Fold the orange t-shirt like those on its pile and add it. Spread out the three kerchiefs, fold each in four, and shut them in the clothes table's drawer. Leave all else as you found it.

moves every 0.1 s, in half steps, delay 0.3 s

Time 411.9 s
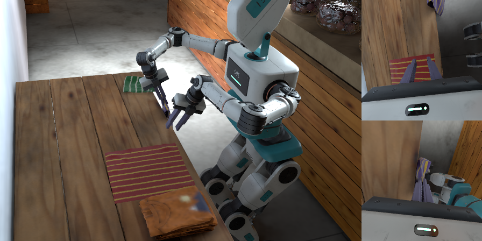C532 R494754691539591512587459528003e505689750 L504739618459589519589535529036e568677540

R467508491503498492500e484492455
R467506491502498494500e487498459
R469508490502500494500e489500459
R469508490502500496500e489498457 L500500500
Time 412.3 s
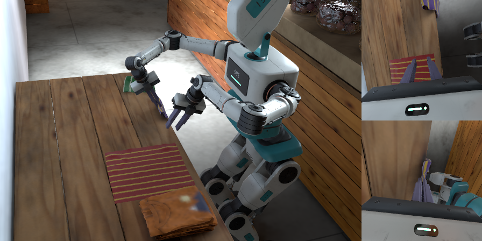C532 R486756689546588515583452527003e500690739 L504739618459589519589535529036e568677540

R469506490502500496500e490492455
R471506490502500496500
R469506490502500496500
R471508490502500496500
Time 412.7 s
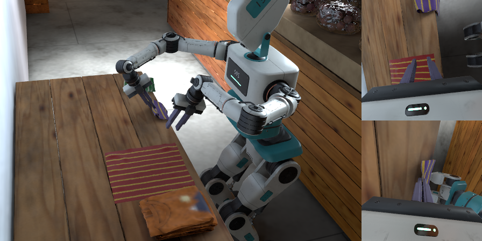C532 R480757687550585516581448527003e498690732 L504739618459589519589535529036e568677540

R471506492502500496500
R471506492504500496500
R475506492
R486502495502498498500
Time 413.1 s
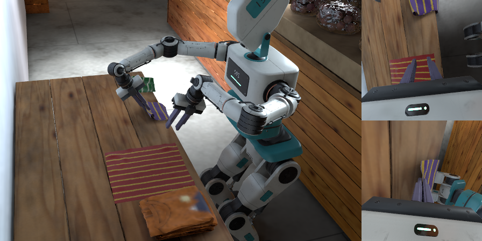C532 R474759685553583516579445526003e497691721 L504739618459589519589535529036e568677540

hold
R500500500
hold
hold
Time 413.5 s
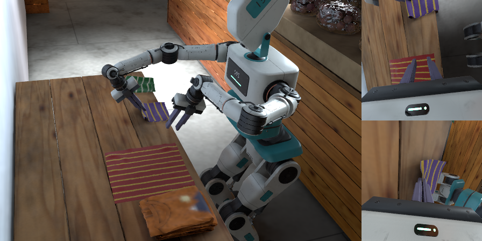C532 R470759683555581518577442526003e497694709 L504739618459589519589535529036e568677540

R502498500500502502510
R504498500500502502521
R504494502
R502492500
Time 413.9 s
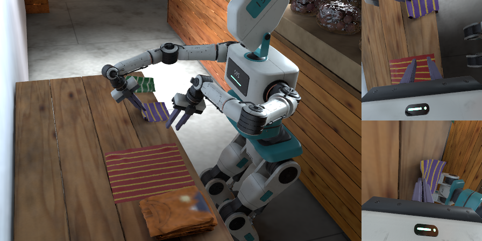C532 R470759683555582518578443525003e497694710 L504739618459589519589535529036e568677540

R498490500
R496490498
hold
hold
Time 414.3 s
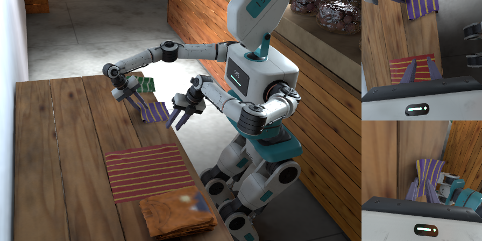C532 R470758683554582518578443525024e497693711 L504739618459589519589535529036e568677540

hold
R486496499498498506500 L499500490500498496500
R472492498495498514500 L500500478501498492503
R467488495495500516500 L499500468501498490500
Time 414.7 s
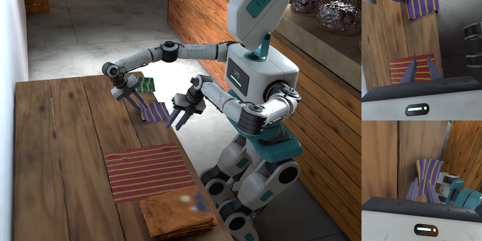C532 R470757683554582517578443525024e497693710 L504739618459589519589535529036e568677540

R471486492495500514503 L499500462501500490500
R473484488495500514500 L496500454501500490500
R477482486493500517506 L494500448499498490506e519498488
R480480479489500519500 L494498444497498488500
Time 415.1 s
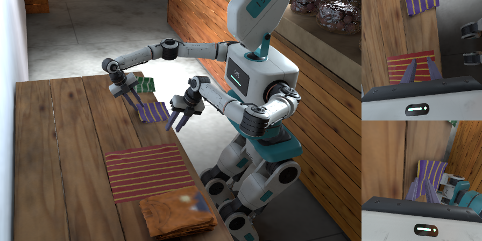C532 R464755682545588515583452528024e497689711 L504739612465592519591529530036e571678538

R484476471484502521510 L491496437495498486500
R493472456482504522500 L490494425495498484500
R504466444480504524505 L487494415495498484504
R511462433478504524500 L484492405495498486500
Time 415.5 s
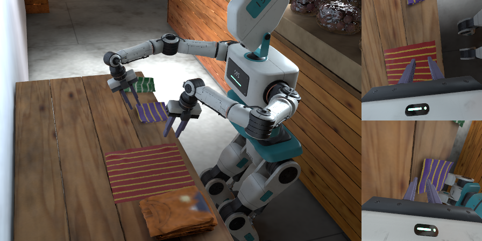C532 R459750677532594507589467530035e497684718 L502739599473595518593521531042e574678536

R515462435480504522500 L485490407495498486500
R511476457487502511500 L491494441
R503492486494500502500 L496498480
L498500498498500500500
